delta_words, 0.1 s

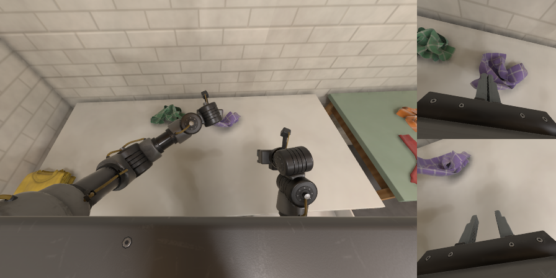R 231 566 291, 0 85 53, 100 0 0, 38. L 4 585 518, -1 75 66, 100 0 2, 1. Base. Head 0 57. Camera 1527, 0 84 54, 100 0 0

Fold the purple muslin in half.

R right 0 L left 10 up 18 near 4 tipaway 2 cw 1 close 1 B500500500
